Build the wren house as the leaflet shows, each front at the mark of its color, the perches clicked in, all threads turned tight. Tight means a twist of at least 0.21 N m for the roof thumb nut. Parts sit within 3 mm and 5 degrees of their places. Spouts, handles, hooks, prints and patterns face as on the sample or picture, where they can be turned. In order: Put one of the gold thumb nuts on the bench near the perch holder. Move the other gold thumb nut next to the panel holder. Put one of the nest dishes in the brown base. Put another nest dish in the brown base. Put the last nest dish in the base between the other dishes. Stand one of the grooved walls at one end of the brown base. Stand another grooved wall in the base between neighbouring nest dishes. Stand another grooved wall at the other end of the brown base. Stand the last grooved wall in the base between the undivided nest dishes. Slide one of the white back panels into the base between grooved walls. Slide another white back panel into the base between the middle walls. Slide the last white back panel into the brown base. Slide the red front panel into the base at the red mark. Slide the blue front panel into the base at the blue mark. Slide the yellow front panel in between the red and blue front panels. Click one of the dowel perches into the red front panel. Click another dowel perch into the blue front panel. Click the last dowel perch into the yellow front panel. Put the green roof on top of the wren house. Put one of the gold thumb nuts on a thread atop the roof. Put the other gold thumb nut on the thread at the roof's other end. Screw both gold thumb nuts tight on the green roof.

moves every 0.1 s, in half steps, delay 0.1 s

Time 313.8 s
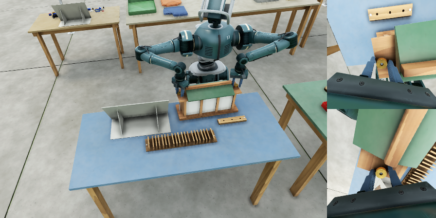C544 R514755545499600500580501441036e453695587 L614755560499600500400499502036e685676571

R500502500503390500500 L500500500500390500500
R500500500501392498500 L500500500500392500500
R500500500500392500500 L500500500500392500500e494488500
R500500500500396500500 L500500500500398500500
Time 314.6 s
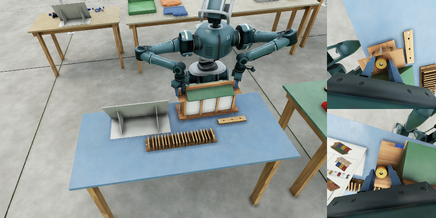C544 R514755545500600499583501556036e452695587 L614755560499600500464499407036e684673571

hold
hold
hold
hold
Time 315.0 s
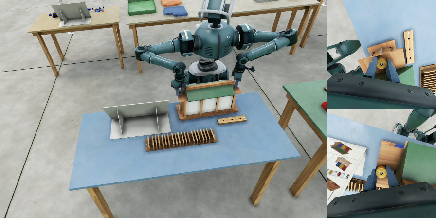C544 R514755545500600499583501556026e452695587 L614755560499600500464500407026e684673571

hold
R500500500500546500500 L498500499500546500500
R500500500500592500500 L498500499500592500500
R500500500500608500500e501494498 L498500499500610500500e501506498
R502500501500608500500 L500500500500610500500
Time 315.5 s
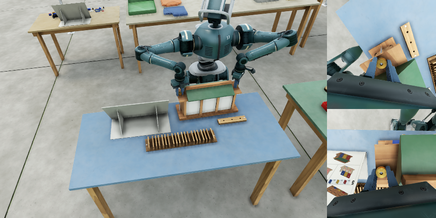C544 R514755545499600500599501515026e452695587 L614755560499600500427500432026e685674571

R502500501500610500500 L500500500500608500500
R502500501500610500500 L500500500500610500500
R503500500499610502500 L500500500500610500500e501508498
R503500500499610502500 L501500498500608500500
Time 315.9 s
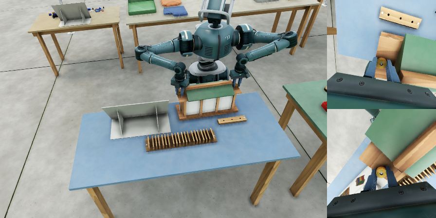C544 R514755545499600500578501437025e452695587 L614755560499600500400499507026e685677570

R503500500499610502500 L501500498500610500500
R503500500500610500500e501496498 L501500498500610500500e501504498
R503500500500608500500 L503500500500610500500
R504500498499608502500 L503500500500610500500
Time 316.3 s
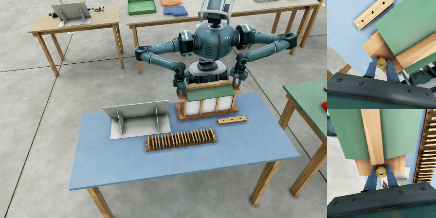C544 R513755546499600501505501400025e453695587 L614755560500600501439499579026e686678570

R504500498499608502500 L503500500500608500500e500504500
R504500498497610500500 L501500498500610500500
R503500497497610500500 L503500497500610500500
R503500497499610502500e503494500 L503500497500610500500
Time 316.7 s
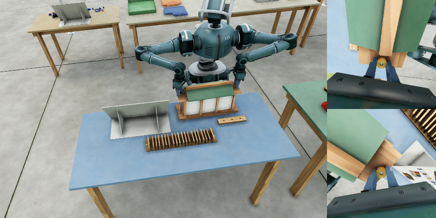C544 R514755546500600501430501428025e452696587 L614755561500600501517499599025e686680570

R503500497499610502500 L503500497500608500500e500502500
R503500497499610502500 L503500497500610500500
R503500497499610502500 L503500497498610499500
R503500497499610502500 L503500497498610499500
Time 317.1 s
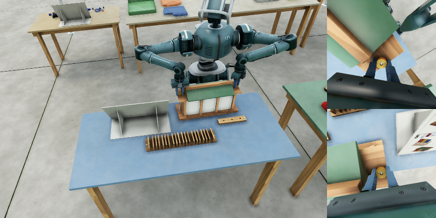C544 R514755546501600501400501503025e452695588 L614755561500600500584500554025e687681570

R503500497499610502500 L503500497500610500500e502502501
R503500497499610502500 L503500497500610500500
R503500497500610503500 L501500496498610499500
R501500498500610503500 L501500496498610499500e503502500
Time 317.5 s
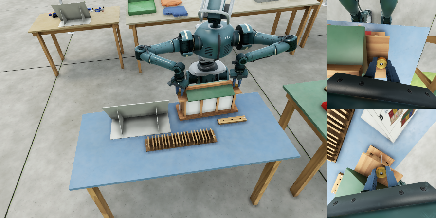C544 R514755546501600500435501576025e452695588 L614755561500600500597500474025e687682570

R501500498499610502500 L501500496500610500500
R501500498499602502511 L501500496498602499511
R501500498500564500500 L501500496498564499500
R501500498500522500500 L500502500500522500500
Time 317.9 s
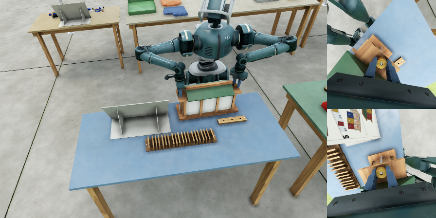C544 R514755545500600500506500600030e452696588 L614755560500600499552499415034e687683570

hold
R498500499499492502500 L502500501500492500500
R500500500500452500500 L500500500500452500500e500494500
R500500500500412500500 L500500500500412500500
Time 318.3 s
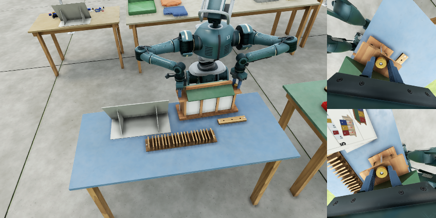C544 R514755545500600499503501600036e452696588 L614755560500600499554499416036e687683570

R500500500500394500500e501494498 L500500500500394500500e496492499
R500500500500392500500 L500500500500392500500
R500500500500390500500 L500500500500390500500e500492500
R500500500500390500500 L500500500499388502500
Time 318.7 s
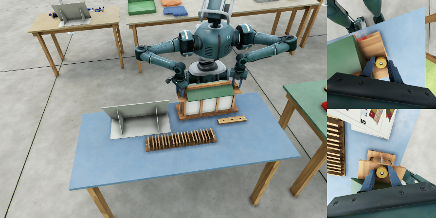C544 R514755545500600500431501572036e452695588 L614755560501600500598499480036e686682570

R500500500501390498500 L500498500499390502500
R500500500503390500500 L500500500500390500500e500494500
R500500500500390500500 L500500500502390501500
R500500500500390500500 L500500500500390500500e497492500
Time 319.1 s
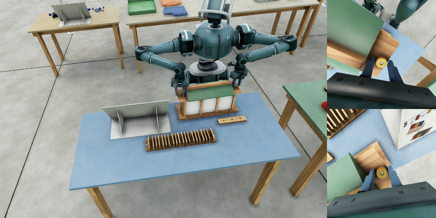C544 R514755545500600501400500498036e452695587 L614755560501600500581499559036e686681570

R499500502500390500500 L500500500500390500500
R498500499500390500500e500494500 L499500502500392500500e502490501
R500500500501390498500 L499500502500392500500
R500498500501390498500 L500500500500390500500
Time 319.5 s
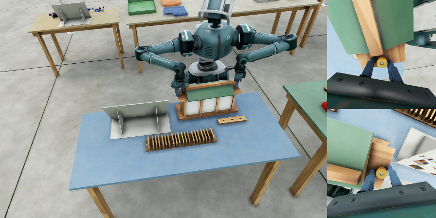C544 R514755545500600501435500424036e453695587 L614755560500600501511499599036e686679570

R500500500500392500500 L500500500500390500500e499492502
R500500500500392500500 L500500500500392500500
R500500500501390498500 L500500500500390500500
R500500500501390498500 L500500500500390500500e500488503
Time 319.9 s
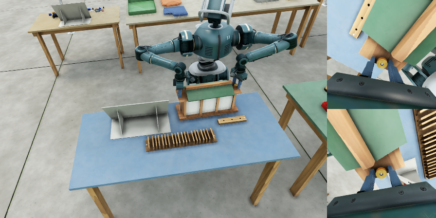C544 R514755545499600500512501401036e453695587 L614755560500600501434499575036e686678570

R500500500500390500500 L500500500500390500500
R500500500500392500500e502492501 L500500500500392500500
R500500500500390500500 L500500500500390500500
R500498500500390500500 L500500500500390500500e496488502
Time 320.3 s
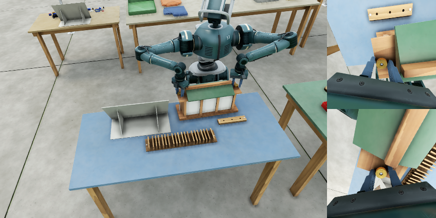C544 R514755545499600500581500442036e453695587 L614755560499600501400499502036e686676571

R500500500501390498500 L500500500498390499500
R500500500501390498500 L500500500498390499500
R500500500500390500500 L500500500500390500500
R500500500500398500500 L500500500502398501500e496488502
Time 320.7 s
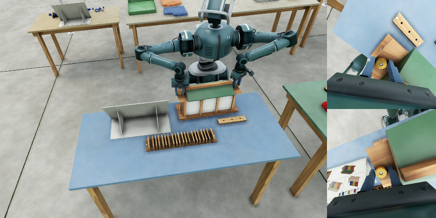C544 R514755545500600500598500522036e452695587 L614755560499600500432499427036e685674571

R500500500500436500500 L500500500500436500500
hold
hold
R500500500500500500464 L500500500500500500464
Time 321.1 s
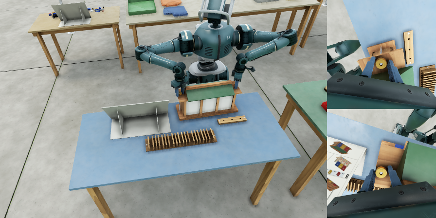C544 R514755545500600499582500557036e452695588 L614755560500600500465499406036e684673571

hold
hold
hold
hold
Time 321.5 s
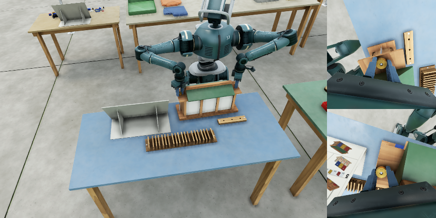C544 R514755545500600499582500557026e452695588 L614755560500600500465500406027e684673571

hold
R500500500500546500500 L498500499500548500500
R500500500500594500500 L498500499500594500500
R500500500500610500500 L498500499500610500500
R502500501500610500500e503496497 L498500499500610500500
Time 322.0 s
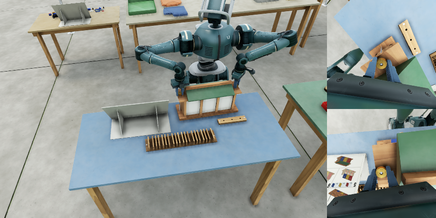C544 R514755545500600500600500506026e452696588 L614755560500600500421500438027e685675571

R502500501500612500500 L500500500500612500500
R502500501500610500500 L500500500500610500500
R503500500500610500500 L500500500500610500500e500506500
R503500500499610502500e503496497 L500500500500612500500
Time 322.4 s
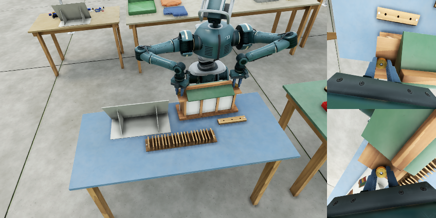C544 R513755545500600500571500430026e452695588 L614755560499600500401499517027e685677570

R503500500499612502500 L502500501500612500500
R503500500500610500500 L503500500500608500500
R503500500500610500500 L503500500501610498500
R504500498500610500500 L503500500500610500500e500504500
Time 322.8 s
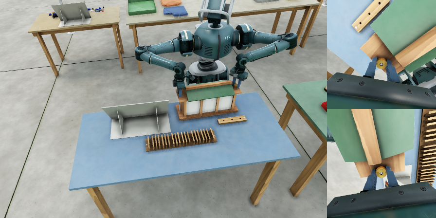C544 R513755546499600501496500400026e452695587 L614755560500600501447499584027e686679570

R504500498500610500500 L503500500500610500500
R504500498498608499500e500496500 L504500498498610499500e500504500
R504500498497610500500 L504500498498610499500
R503500497499610502500 L504500498498610499500
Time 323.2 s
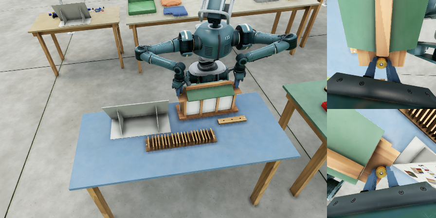C544 R514755546500600501423500436026e452695587 L614755561500600501527499596027e686680570

R503500497499608502500 L503500497498608499500
R503500497499610502500 L503500497498608499500e500500500
R503500497499610502500 L504500495498610499500
R503500497499610502500e499496502 L504500495498610499500
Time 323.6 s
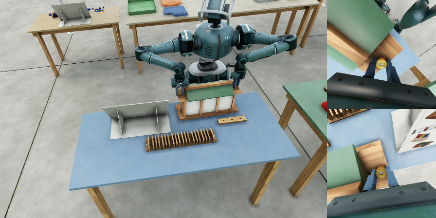C544 R514755546500600501401500514026e452696587 L614755561500600500589500545027e686681570

R501500496499610502500 L502500494498608499500
R501500496499610502500 L501500496498608499500
R501500496499608502500 L501500496498608499500
R500500497499610502500 L501500496498610499500e504500501
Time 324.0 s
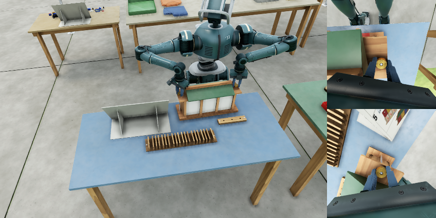C544 R514755546500600500443500582026e452696588 L614755561500600500594500465027e687683570

R500500497499612502500 L501500496498612499500
R500500497500602500510e500496500 L500500494498602499510
R500500497500564500500 L500500494498564499500
R500500500499524502500 L500500497500524500500
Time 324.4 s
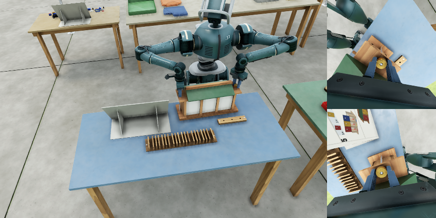C544 R514755545500600500509500600036e452695588 L614755560500600499550499413036e687683570

R500502500 L502500501500504500500
R500500500500492500500 L500498500500492500500
R500500500501452498500 L500500500500452500500
R500500500501412498500 L500500500500412500500e499492502
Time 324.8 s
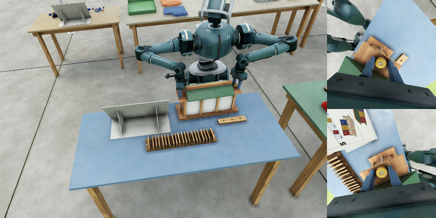C544 R514756545500600500495500600036e452695587 L614755560500600500561500421037e687683570

R500500500500396500500e502498501 L500500500500396500500
R500498500500390500500 L500498500500390500500
R500498500500388500500 L500500500500388500500
R500500500500388500500 L500500500500388500500
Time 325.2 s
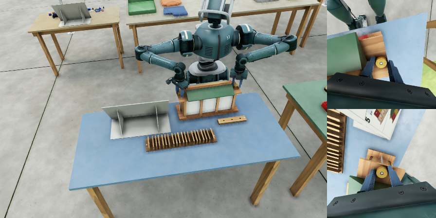C544 R514755545500600500424500565036e452695587 L614755560500600500600500490037e687682570

R500500500500392500500 L500500500500392500500e497492500
R500500500501392498500 L500500500500392500500
R500500500501390498500 L500500500500390500500
R500500500500390500500e501494498 L500500500500390500500e497492500
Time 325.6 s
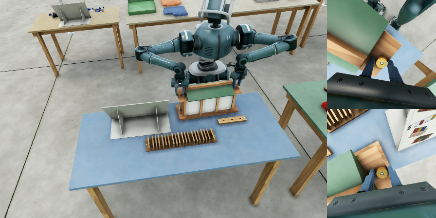C544 R514755545500600501401501488036e452696587 L614755560500600501575499567037e686681570

R500500500500390500500 L500500500500390500500
R500500500500392500500 L499498502499392502500
R500500500500392500500 L499500502500392500500e499492502
R500500500501390498500 L500500500500390500500
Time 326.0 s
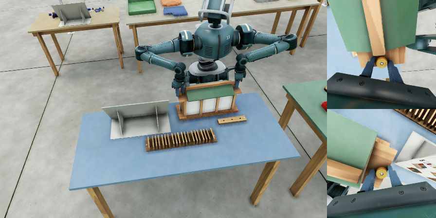C544 R514755545499600500442500419036e453695587 L614755560500600501501499600037e686679570

R500500500501388498500 L500500500500388500500
R500500500500392500500e500494500 L500500500500392500500e499492502
R500500500500390500500 L500500500500390500500
R498500499500388500500 L500498500500390500500
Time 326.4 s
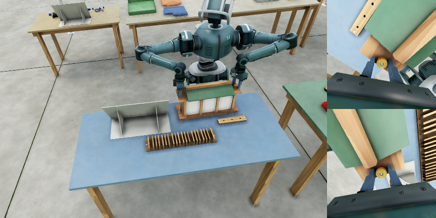C544 R514755545499600500521500402036e453695587 L614755560499600501427499568037e686678570

R500500500501390498500 L500498500500390500500e499490502
R500500500501390498500 L500500500500390500500
R500500500500390500500 L500500500500390500500
R500500500500390500500 L500500500500390500500e496488502
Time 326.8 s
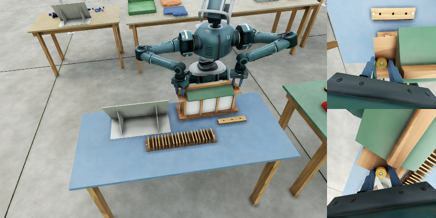C544 R514755545500600500587500450036e452695587 L614755560499600500400499491037e686676571

R500500500502392501500 L500500500500390500500
R500500500500390500500 L500500500500390500500
R500500500501390498500 L500500500500390500500e494488500
R500498500501398498500 L500500500500398500500
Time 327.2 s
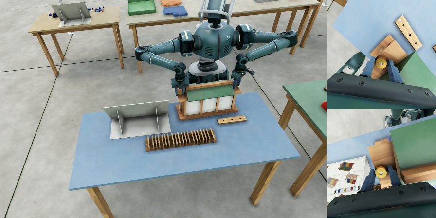C544 R514755545500600500595500531036e452696587 L614755560499600500440499420037e685674571

R500500500500438500500 L500500500500438500500
R500500500500478500500 L500500500500478500500
hold
R500500500500500500464 L500500500500500500463
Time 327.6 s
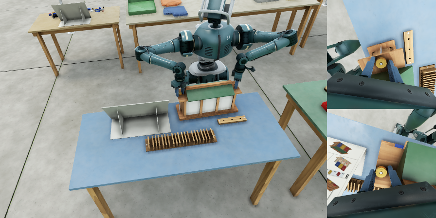C544 R514755545500600500583500556036e452696587 L614755560499600499465499406037e684673571

hold
hold
hold
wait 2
R500500500500546500500e501492498 L500500497500548500500e500500500
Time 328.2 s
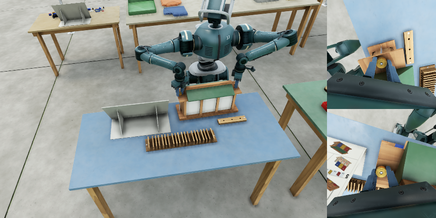C544 R514755545500600500583500556027e452696587 L614755560499600500465499406027e684673571

R499500502499594502500 L500500497500594500500
R500500500499610502500 L498500499500608500500
R502500501500610500500 L500500500500610500500
R502500501500610500500 L500500500500612500500
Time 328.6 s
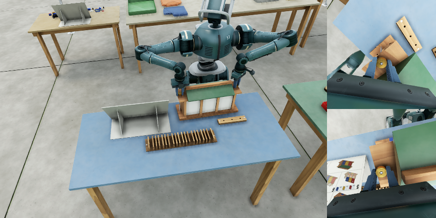C544 R514755545500600499600500494027e452695587 L614755560499600500415499447027e685675571

R502500501502608501500 L500500500500610500500e501504498
R502500501502610501500 L501500498500610500500
R503500503499612502500 L501500498500610500500
R504500501499612502500 L501500498500610500500
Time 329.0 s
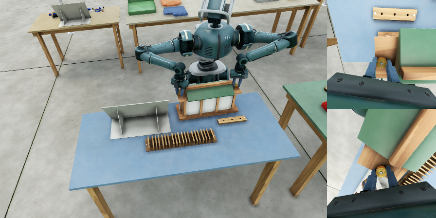C544 R513755545500600500563500423027e452695587 L614755560499600501404499528027e686677571

R504500501500610500500e503496497 L501500498500610500500
R504500501500608500500 L501500498500608500500
R506500500500610500500 L501500498500610500500
R504500498500610500500 L501500498500610500500e497502500
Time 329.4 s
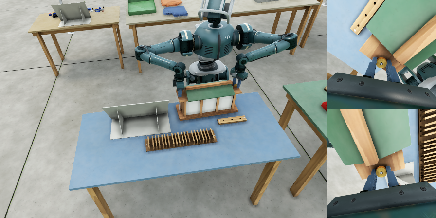C544 R513755546499600501485500401027e452695587 L614755560500600501456499590027e686679570

R504500498498610499500e501496498 L501500498500610500500e499496502
R504500498498610499500 L501500498500610500500
R505500497497608500500 L501500498500608500500
R504500495499610502500 L503500497500610500500
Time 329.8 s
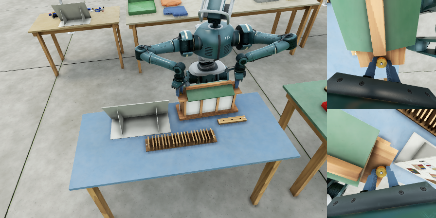C544 R514755546500600501417501444027e452695587 L614755561500600501537499593027e686680570

R504500495499610502500 L503500497500610500500
R504500495497610500500 L503500497500610500500e500500500
R501500496497612500500 L503500497500610500500
R501500496499610502500 L503500497498610499500
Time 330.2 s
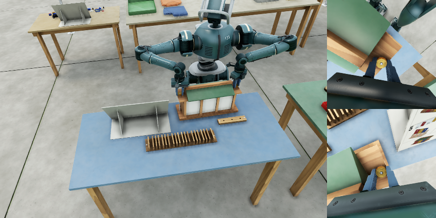C544 R514755546501600501403500524027e452695588 L614755561500600500594500535027e686681570

R501500496499608502500 L501500496498610499500
R501500496499610502500 L501500496500610500500
R500500497499612502500e501494498 L501500496500610500500e502500501
R500500497500610503500 L500500497500608500500
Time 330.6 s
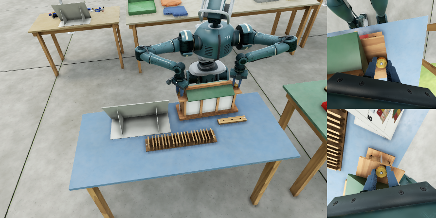C544 R514755546501600500452500588027e452695588 L614755561500600500589500455027e687683570

R500500497500604503510 L500500497500602500510
R498500499499562502509 L500500497500562500509
R498500499500522500500 L501500498500522500500
hold
